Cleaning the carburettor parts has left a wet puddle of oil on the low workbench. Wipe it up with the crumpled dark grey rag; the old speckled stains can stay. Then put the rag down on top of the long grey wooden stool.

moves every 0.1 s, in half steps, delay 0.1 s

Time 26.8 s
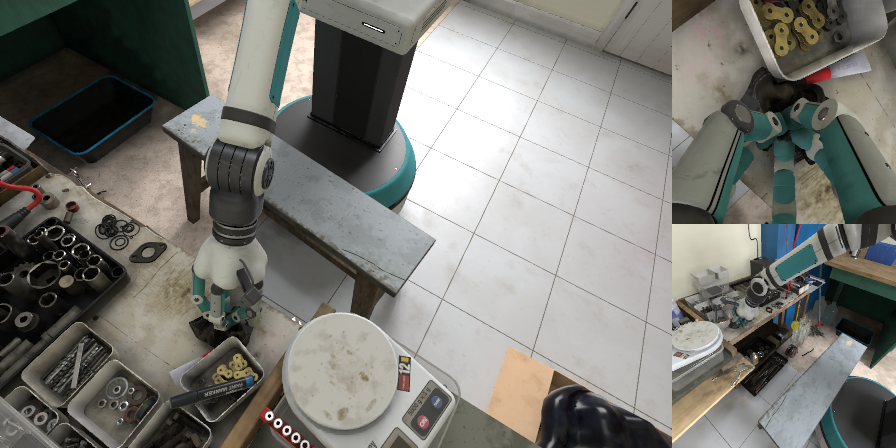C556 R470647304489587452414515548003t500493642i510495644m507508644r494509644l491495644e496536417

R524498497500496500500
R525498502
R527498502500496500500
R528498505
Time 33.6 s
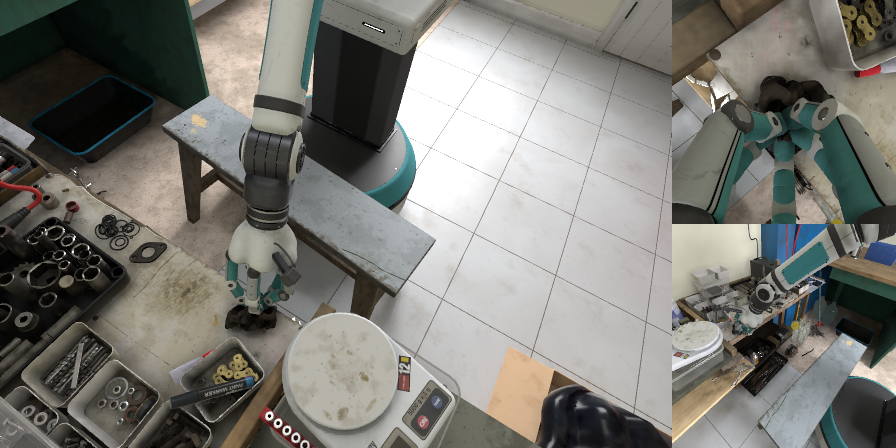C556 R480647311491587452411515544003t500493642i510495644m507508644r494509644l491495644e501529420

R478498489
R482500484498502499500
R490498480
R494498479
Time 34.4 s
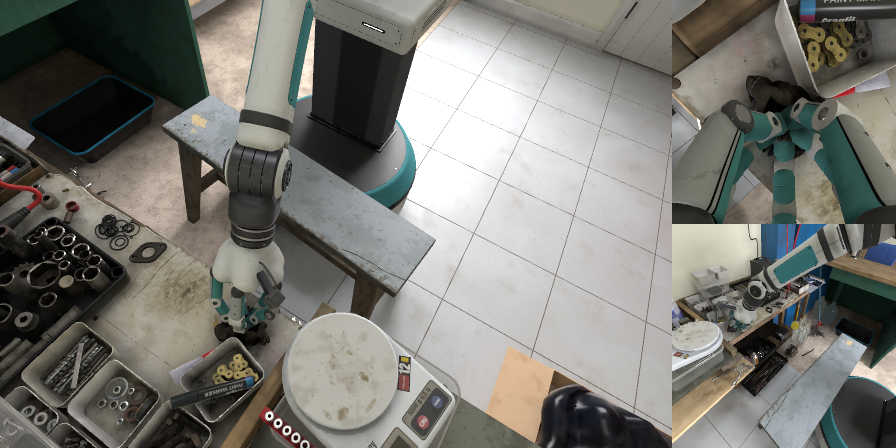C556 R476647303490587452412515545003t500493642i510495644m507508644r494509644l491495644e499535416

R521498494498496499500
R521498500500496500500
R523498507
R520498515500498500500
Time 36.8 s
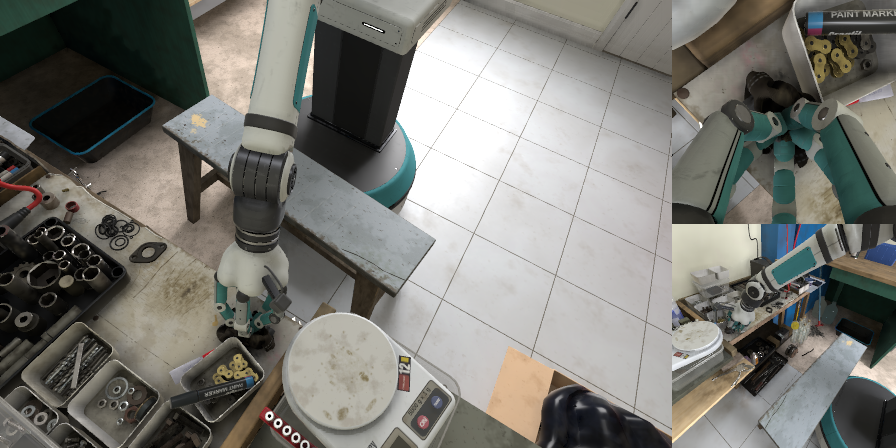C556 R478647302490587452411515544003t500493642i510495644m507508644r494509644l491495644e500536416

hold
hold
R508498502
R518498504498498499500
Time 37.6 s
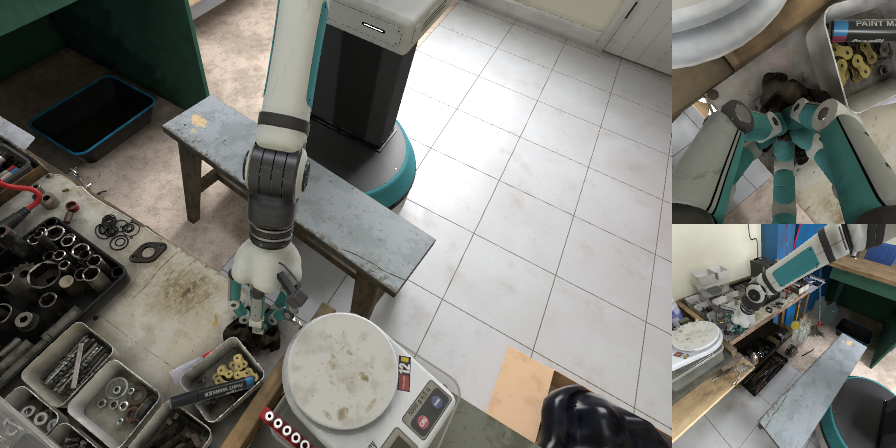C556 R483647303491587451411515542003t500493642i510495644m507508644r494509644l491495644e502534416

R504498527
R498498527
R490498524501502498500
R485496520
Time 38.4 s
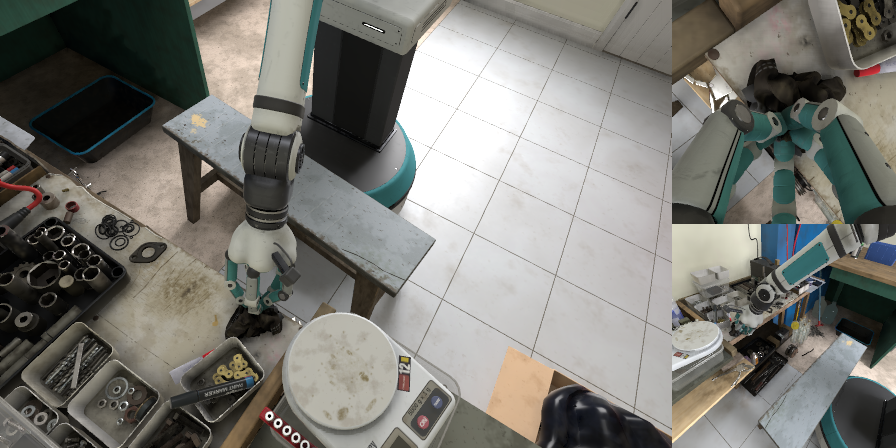C556 R480647311491587452412515544003t500493642i510495644m507508644r494509644l491495644e501529420

R478498489
R482496484
R490498480
R495498477
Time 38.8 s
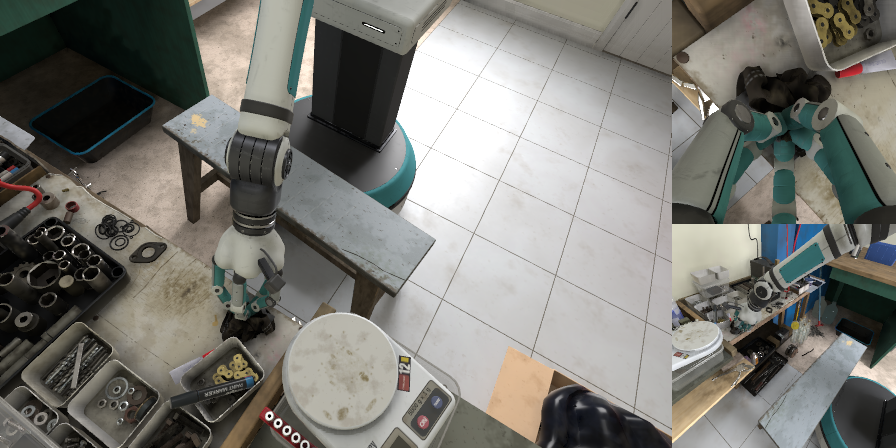C556 R475647308490587452412515546003t500493642i510495644m507508644r494509644l491495644e499531419

R503498478
R509496480
R514498483498498499500
R518498489498496499500
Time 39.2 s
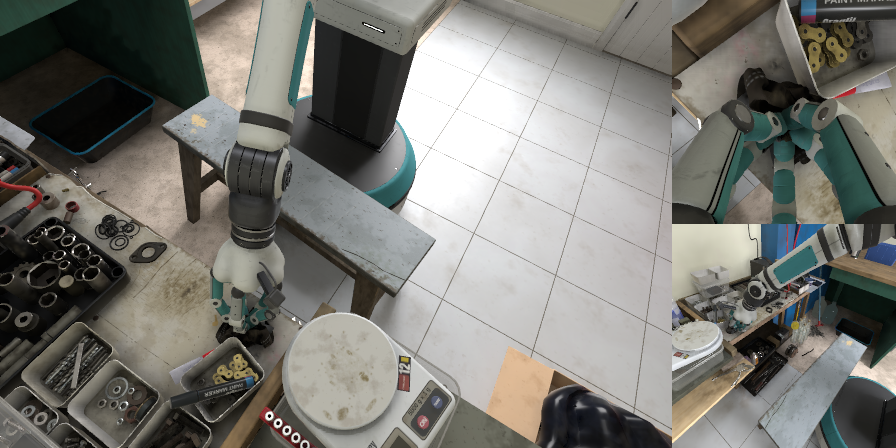C556 R476647303490587452412515545003t500493642i510495644m507508644r494509644l491495644e499535416

R520496496
R522496503500496500500
R522498509
R520498515500498500500
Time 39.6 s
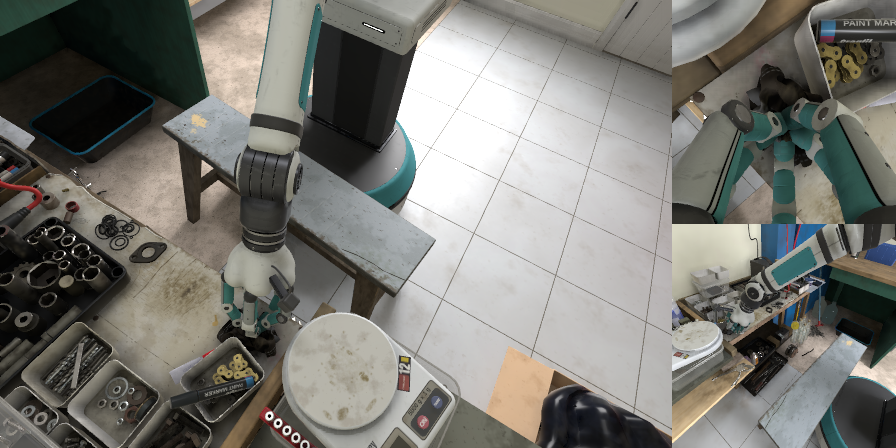C556 R481647302492587451411515543003t500493642i510495644m507508644r494509644l491495644e501536416

R517498520500498500500
R511498525
R504498527
R498498527
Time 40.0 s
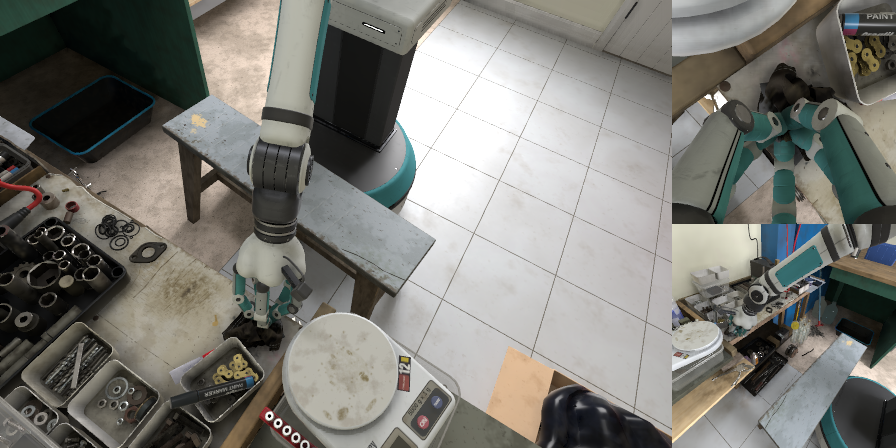C556 R484647306492587451411515542003t500493642i510495644m507508644r494509644l491495644e502532417

R490498524500502500500
R485496520
R481498513500502500500
R479498508500504500500
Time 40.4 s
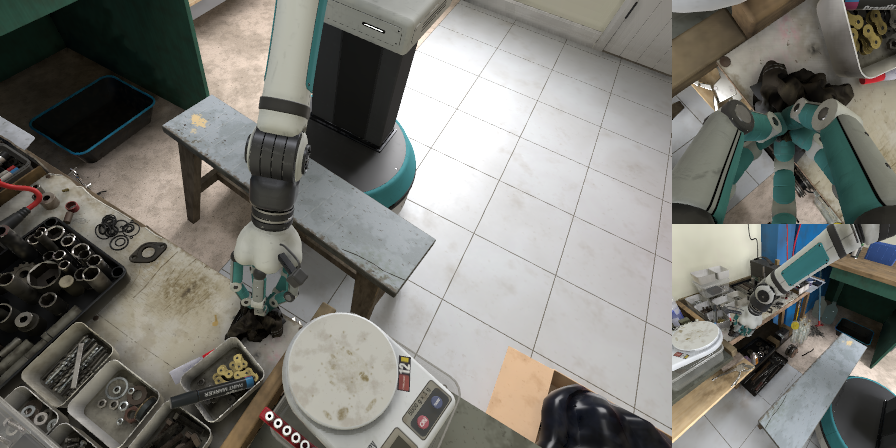C556 R482647310491587451411515543003t500493642i510495644m507508644r494509644l491495644e502529419

R477498501500504500500
R477496494500504500500
R478498489
R484498484500502500500
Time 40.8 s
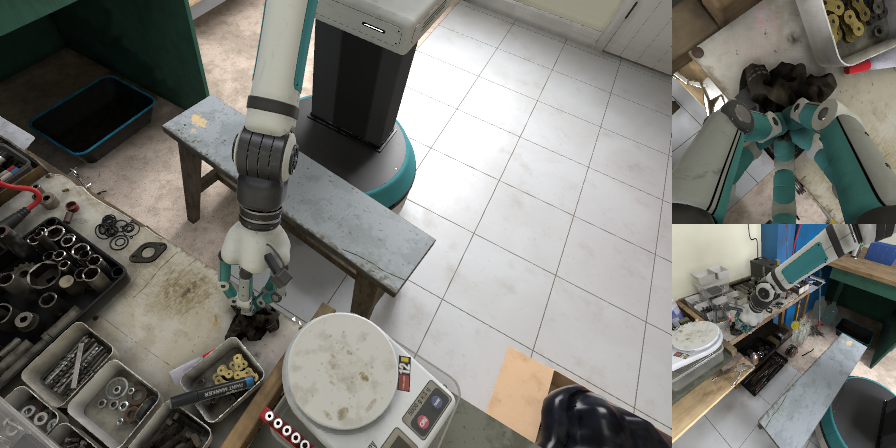C556 R478647310490587452412515545003t500493642i510495644m507508644r494509644l491495644e500529419

R490498480
R495496477
R500498479
R509496480498498499500
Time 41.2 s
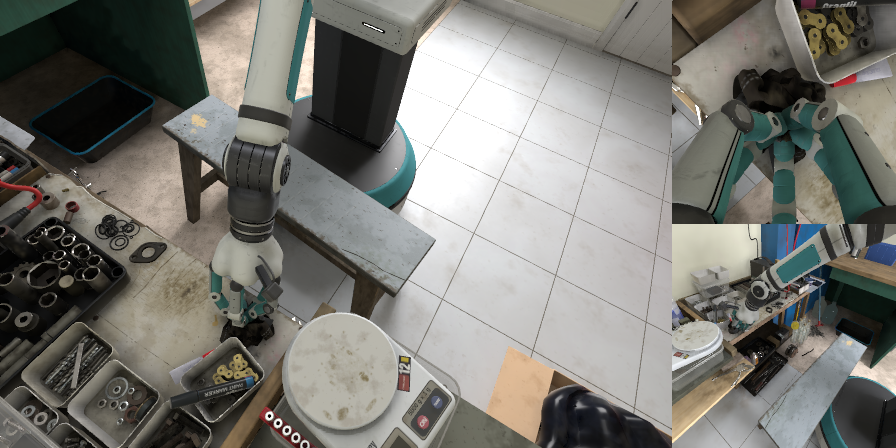C556 R475647305490587452413515546003t500493642i510495644m507508644r494509644l491495644e499533417

R514498483498496499500
R518498489
R520496496500496500500
R522496503
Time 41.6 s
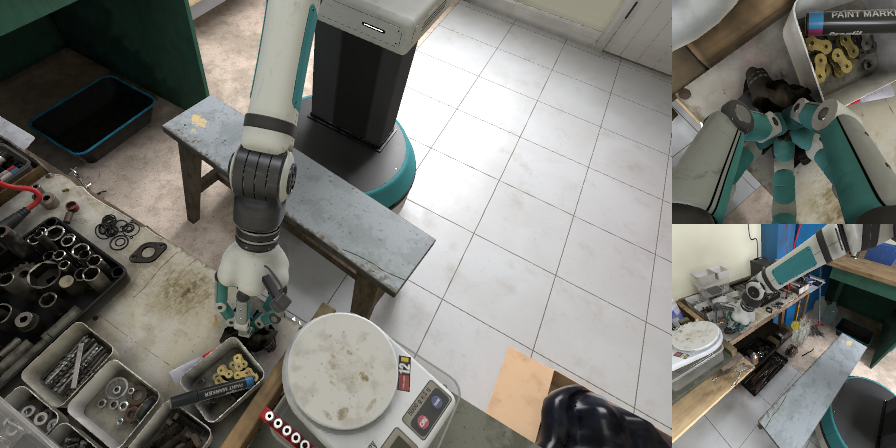C556 R479647302491587451412516544003t500493642i510495644m507508644r494509644l491495644e500536416

R520498509500498500500
R519498513500498500500
R511498510
R504498506
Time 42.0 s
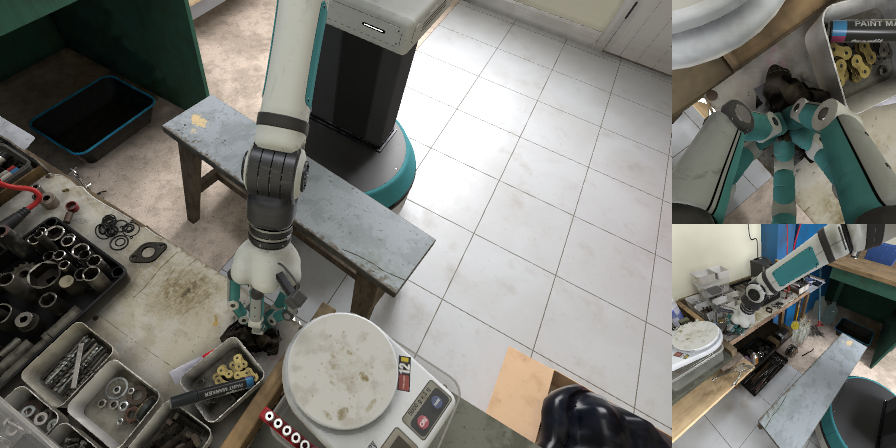C556 R483647303492587451411515543003t500493642i510495644m507508644r494509644l491495644e502534416

hold
hold
R505498512500498500500
R507498523
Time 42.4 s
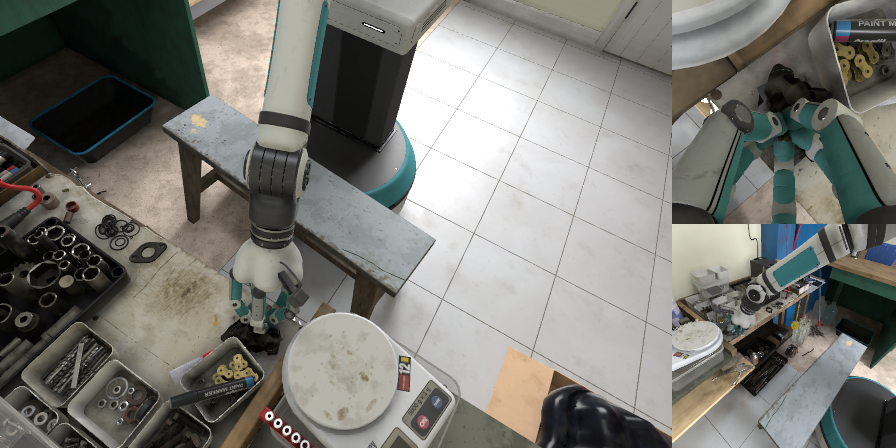C556 R483647303492587451411515543003t500493642i510495644m507508644r494509644l491495644e502534416

R504496527
R498496525
R491498522500502500500
R487496519500504500500
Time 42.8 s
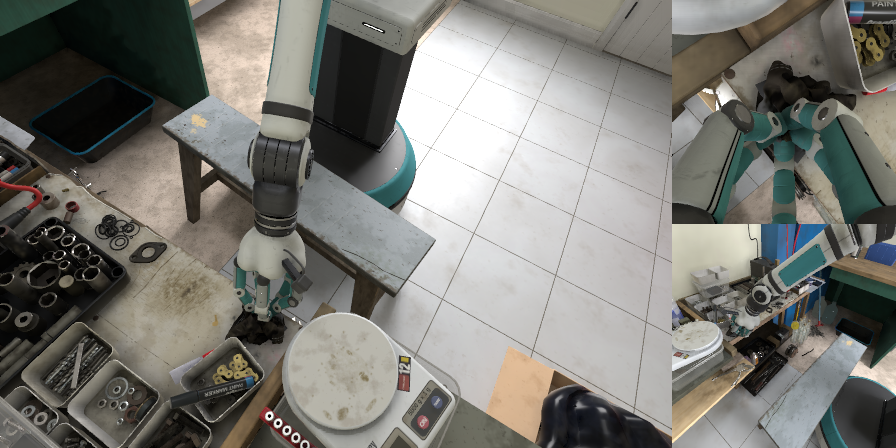C556 R484647309492587451410515542003t500493642i510495644m507508644r494509644l491495644e502530418

R492484512
R496470505
R499446504
R502430507
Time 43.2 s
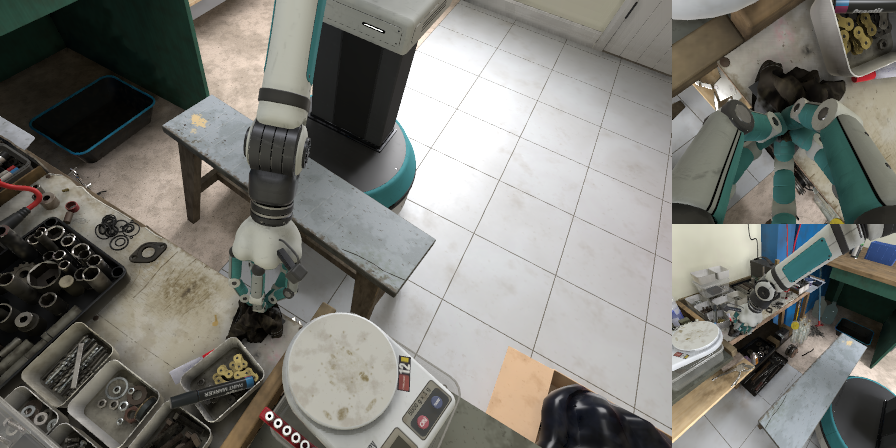C556 R482644310491587451411515543003t500493642i510495644m507508644r494509644l491495644e502527421

R507424517500498500500
R515434530
R523448545502498501500
R527462559503496499500
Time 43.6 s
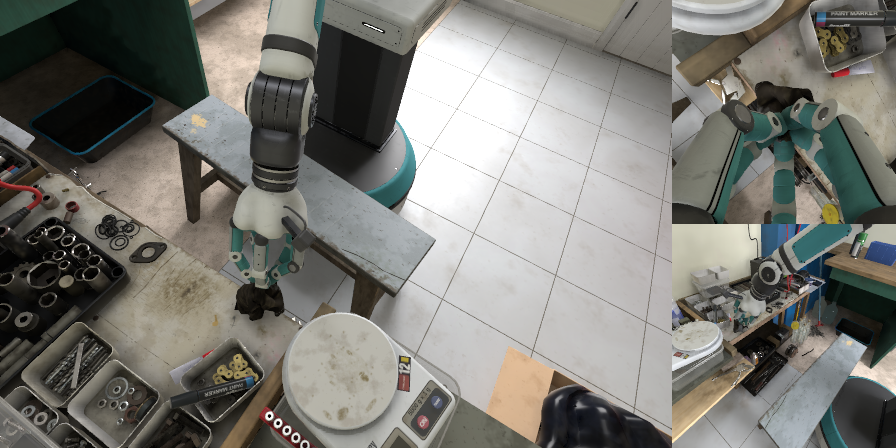C556 R484630314492587451411515543003t500493642i510495644m507508644r494509644l491495644e503517428

R529476566
R531484567502496501500
R528490557502496501500
R521490545
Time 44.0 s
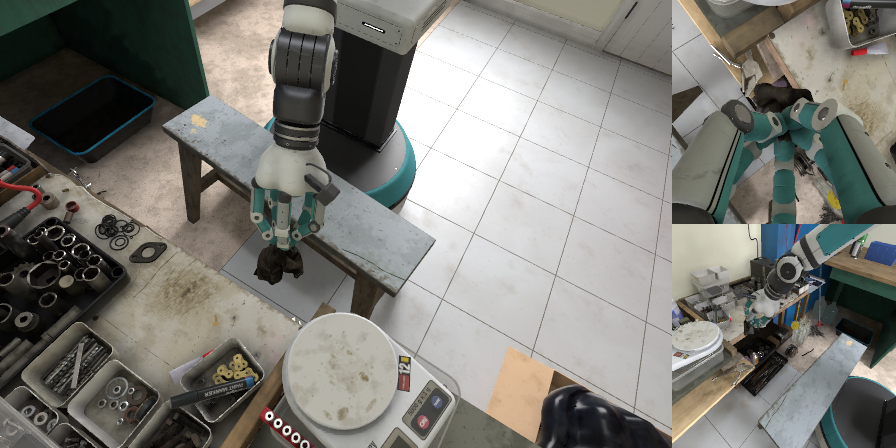C556 R491624329493587452409514540003t500493642i510495644m507508644r494509644l491495644e507507438

R511494525
hold
R499498502
hold
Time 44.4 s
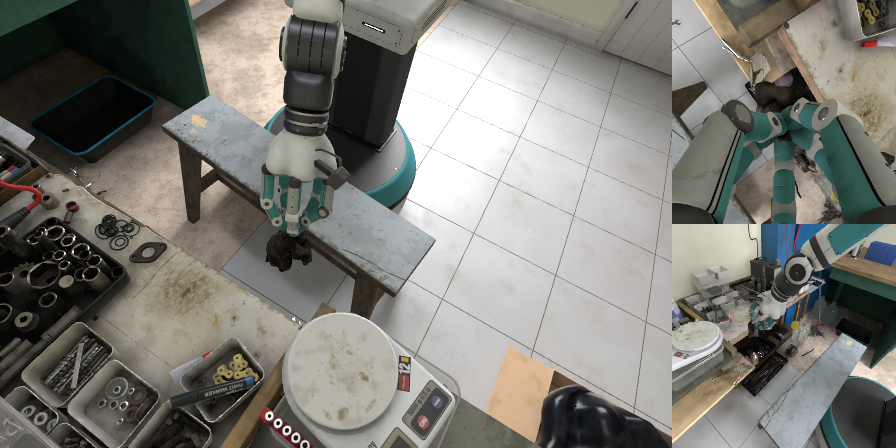C556 R494623333493588452409514540003t500493642i510495644m507508644r494509644l491495644e508504441

hold
hold
hold
hold
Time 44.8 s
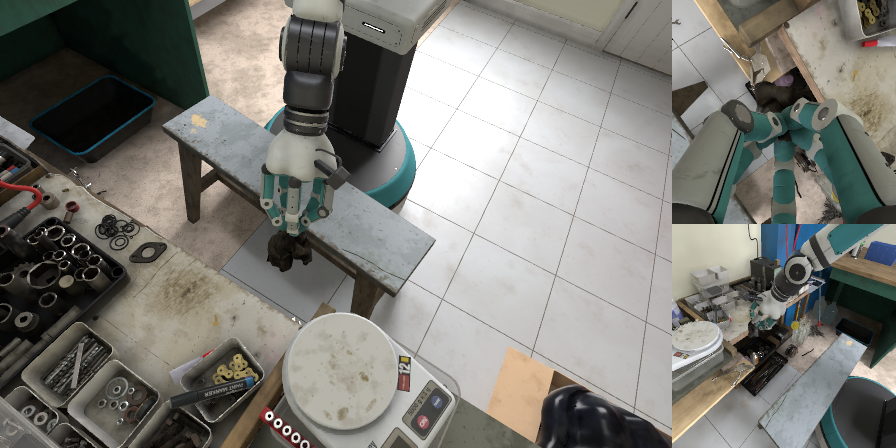C556 R494623333493588453409514540003t500493642i510495644m507508644r494509644l491495644e508504441

hold
hold
hold
hold
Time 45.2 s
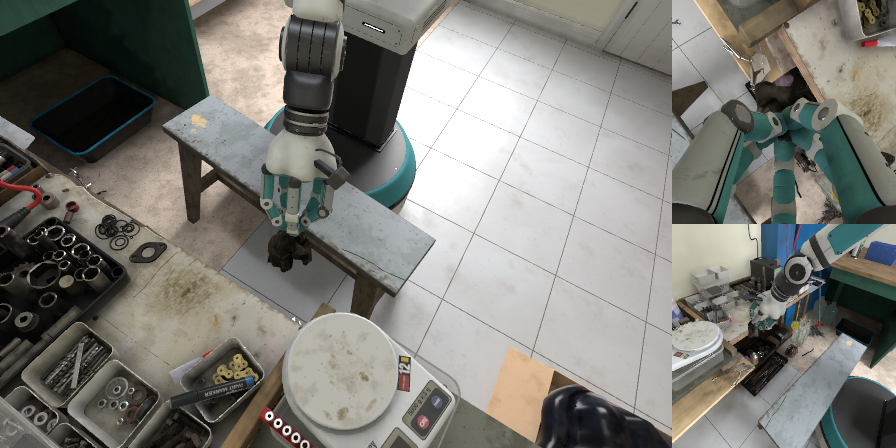C556 R494623333493588453409514540003t500493642i510495644m507508644r494509644l491495644e508504441

hold
hold
hold
hold
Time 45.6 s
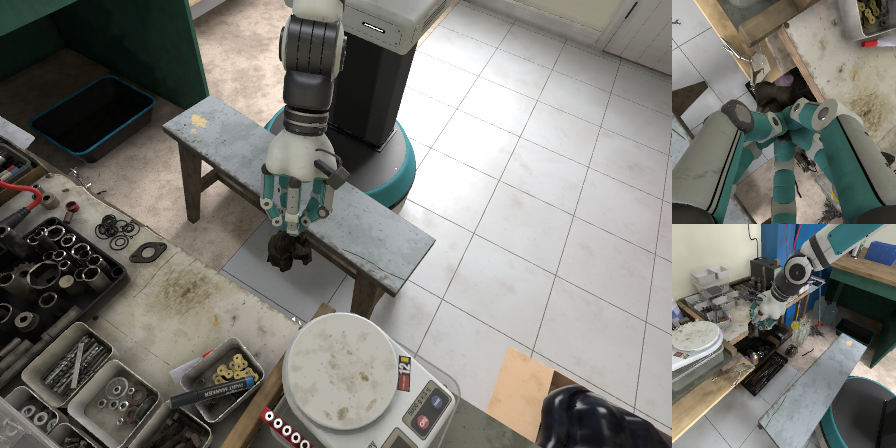C556 R494623333493588453409514540003t500493642i510495644m507508644r494509644l491495644e508504441

R507504523500498500500
R514512547
R523524573503496499500
R528538587503496499500
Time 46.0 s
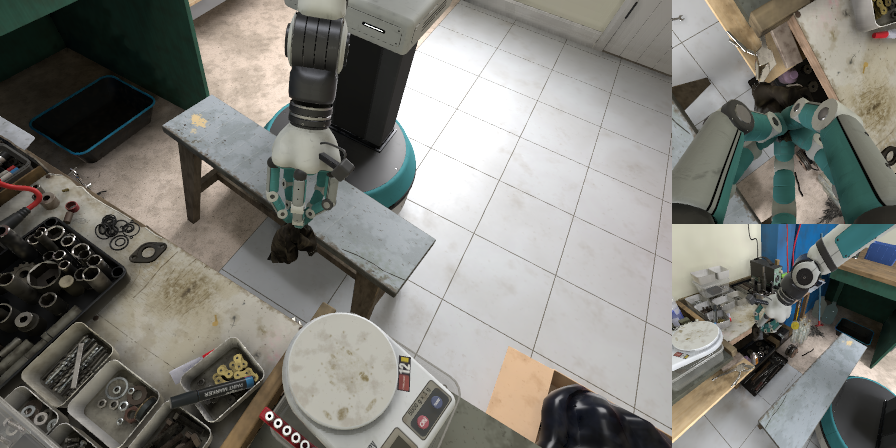C556 R496625339494588453409514539003t500493642i510495644m507508644r494509644l491495644e508502444

R531548592503496499500
R534552591503496499500
R532556588503494499500
R530558588502494501500
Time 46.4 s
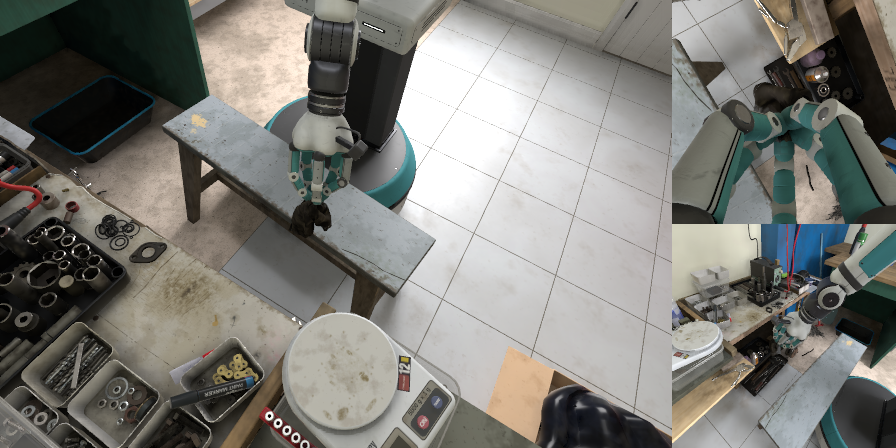C556 R502635357496589454408514536003t500493642i510495644m507508644r494509644l491495644e510499448

R531560586502494501500
R532562584503494499500
R530566581503494499500
R529572579503492499500
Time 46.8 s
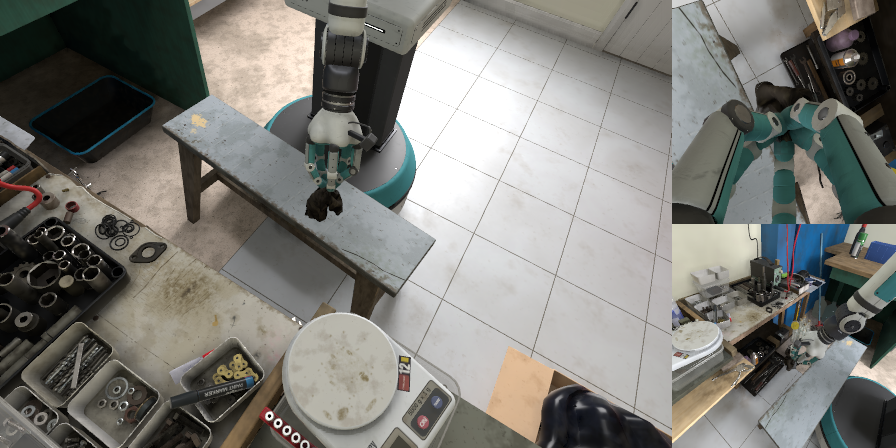C556 R510650377498589455406514532003t500493642i510495644m507508644r494509644l491495644e512500446

R525576573502492501500
R522580568502494501500
R519584563503494499500
R515590557
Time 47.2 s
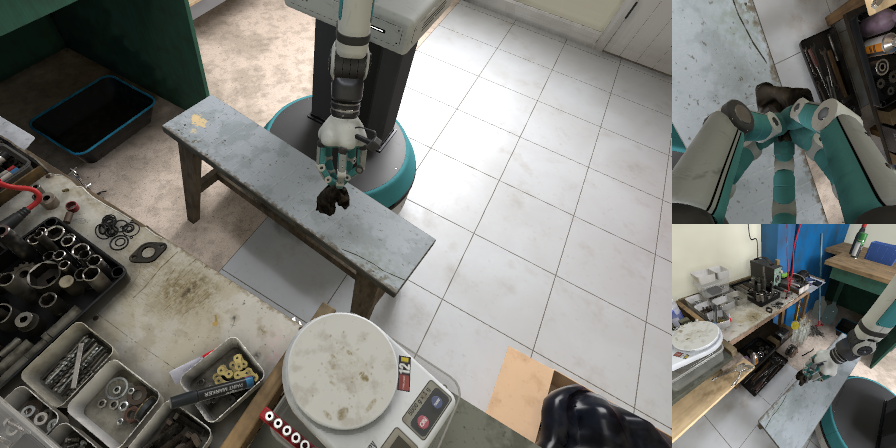C556 R515668393500590457405513527003t500493642i510495644m507508644r494509644l491495644e515508435

R512594552500496500500
R510594545500496500500
R505586535
R502574526500498500500
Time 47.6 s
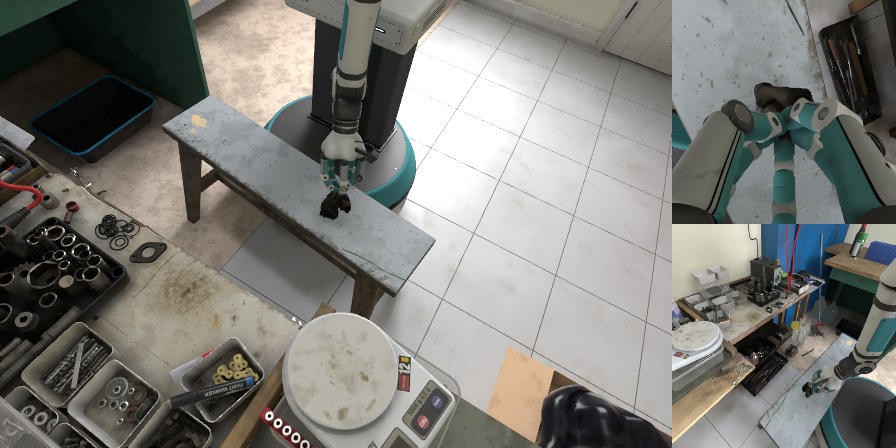C556 R518686402501590457404513525003t500493642i509495644m507508644r494509644l491495644e517528419

R500560521
R499548515
R501536511
R499526508
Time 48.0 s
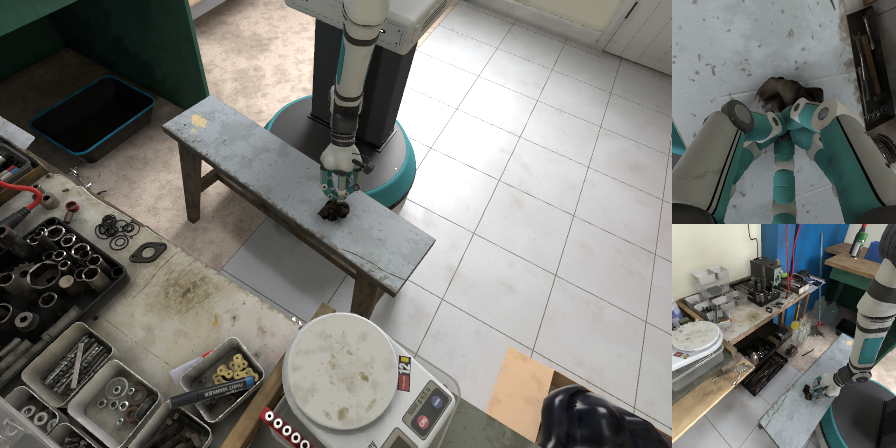C556 R518700406502590457404513524003t500493642i510495644m507508644r494509644l491495644e518544411

R499518504
R499512504
hold
hold
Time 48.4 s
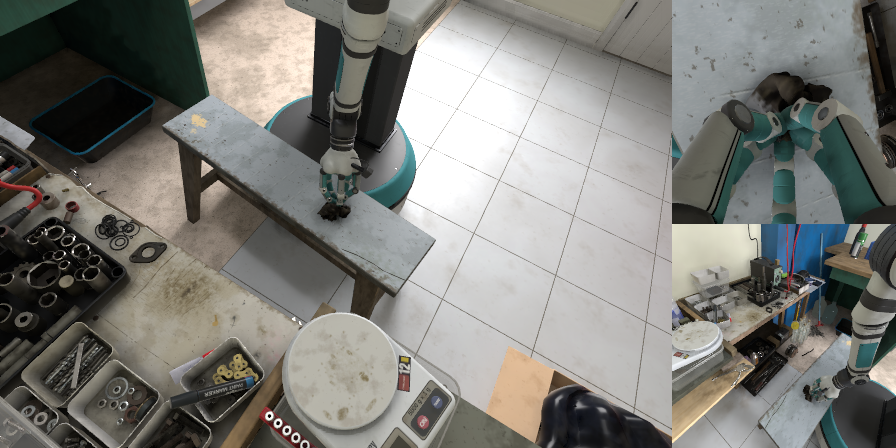C556 R518705407502590457404513524003t500493642i510495644m507508644r494509644l491495644e518550409

hold
Rt500516488i472511476m481476476r518475475l529512475
R501496503t500507496i484508489m489487489r510485488l516508488
R501494503t500492503i503501500m501503500r498502500l497501500
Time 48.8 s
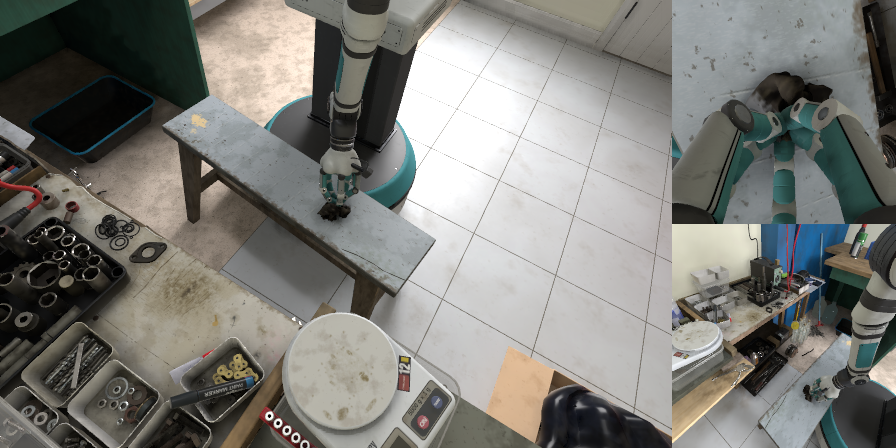C556 R518705408502590457404513524003t500493642i510494644m507508644r494509644l491495644e518550409

R499492502t500490504i507500502m503506502r496505502l493500502
Rt500487504i511499502m505509502r494508502l489499502
R500492500t500493503i507500502m503507502r496505502l493500502
R500490500t500495501i506499501m503505501r496505501l493499501
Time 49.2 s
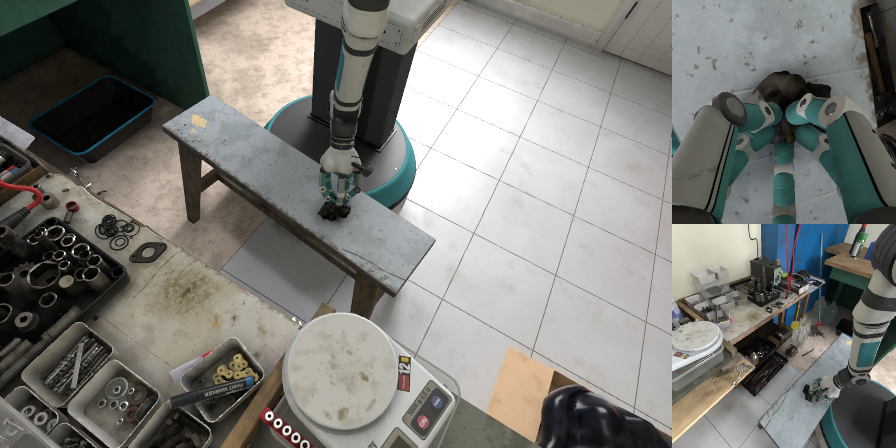C556 R518704408502591458404513524021t500481646i518494646m511514646r489515646l483494646e518549409

R499486502i501500500m501502500r499501500l498499500
R499482502t500495500i504498500m503503500r498503500l497498500
R499476502t500499500i501499500m501501500r500501500l500499500
R500468500t500496500i504498500m502503500r498503500l497499500
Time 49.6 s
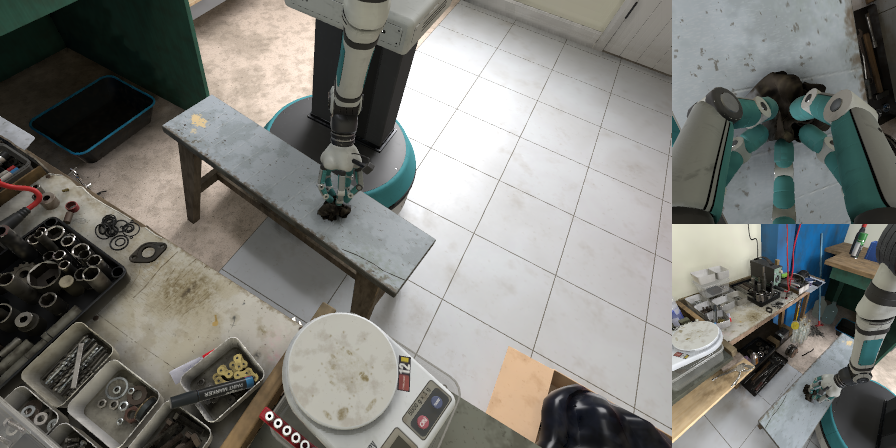C556 R518702408502591458404513524028t500478647i521494646m513518646r487518647l479493647e518546410

R500460500t500494500i506498500m504505500r496505500l494498500
R499450496t500490500i509497500m506508500r494508500l491497500
R500442494t500489500i511497500m507509500r493509500l489497500
R501436492t500489500i511497500m507510500r493510500l489496500
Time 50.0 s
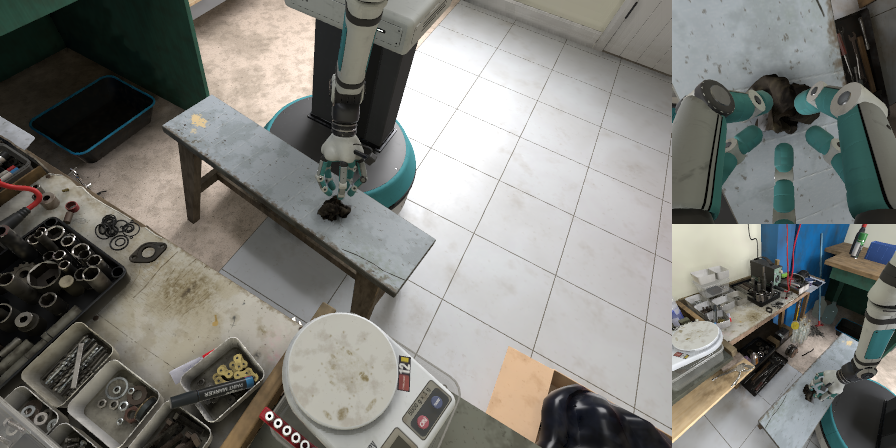C556 R518693407502591458404513524040t500471647i527491646m516523646r484523647l474491647e518537414

R501436490t500489500i511496500m507510500r493510500l488496500
R501438485t500489500i511496500m507510500r493510500l488496500
R499442483t500489500i512496500m507510500r493510500l488496500
R501450485t500489500i512496500m507510500r493510500l489497500
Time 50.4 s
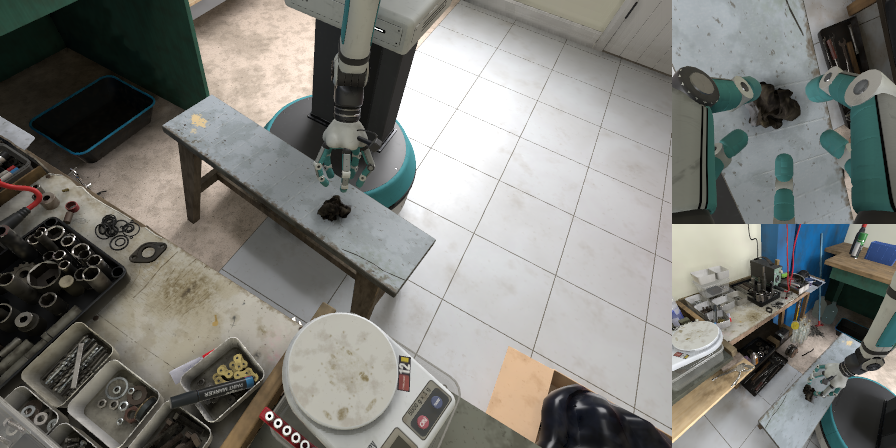C556 R518678404502590457404513524072t500456647i541486647m526535646r475535647l459486647e518521423

R500460487t500489500i512496500m507510500r493510500l489497500
R500478494t500489500i511496500m507510500r493510500l489496500
Rt500491500i508497500l491497500
R500498500t500495500m503504500
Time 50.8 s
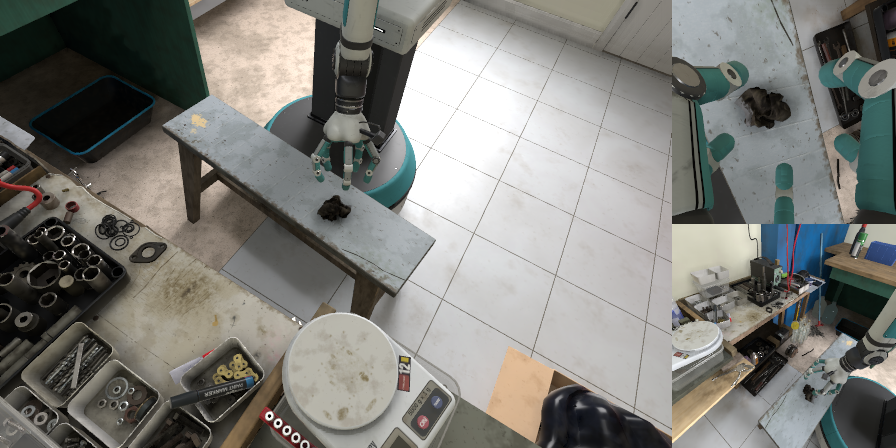C556 R518671402502591458404513524100t500442647i555482647m534547647r466547647l446482647e517513431

hold
Rr499501500
Ri501500500
hold
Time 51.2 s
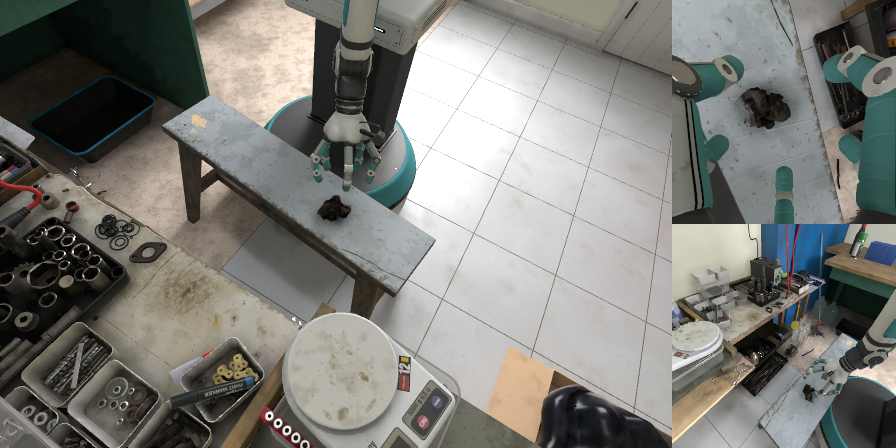C556 R519671402502591458404513524106t500439647i557481647m536549647r464549647l442481647e517513431

hold
hold
hold
hold
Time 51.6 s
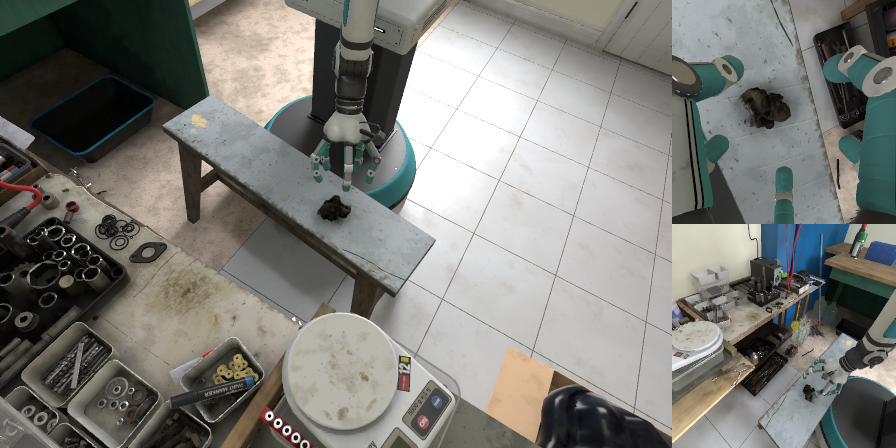C556 R519671402502591458404513524106t500439647i558481647m536549647r464550647l442481647e517513431

hold
hold
hold
hold
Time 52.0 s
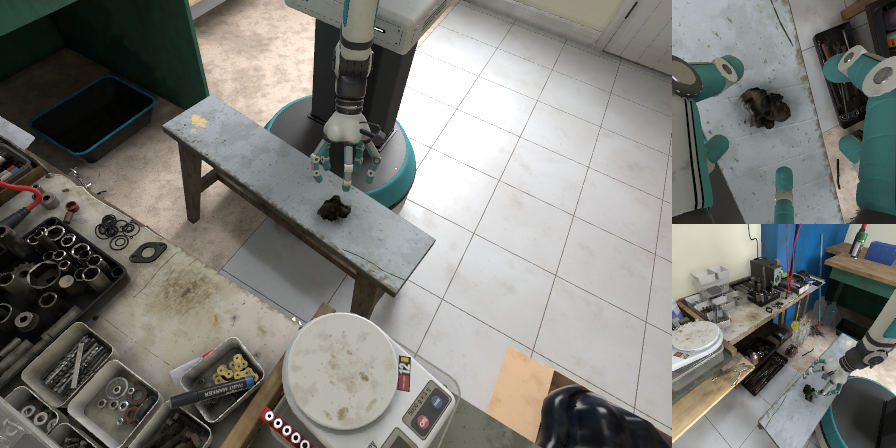C556 R519671402502591458404513524106t500439647i558481647m536549647r464550647l442481647e517513431

hold
hold
hold
hold
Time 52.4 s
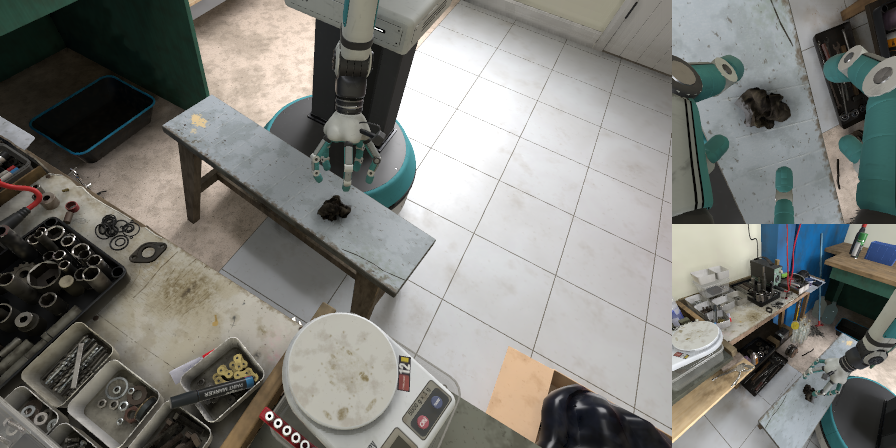C556 R519671402502591458404513524106t500439647i558481647m536549647r464550647l442481647e517513431

done
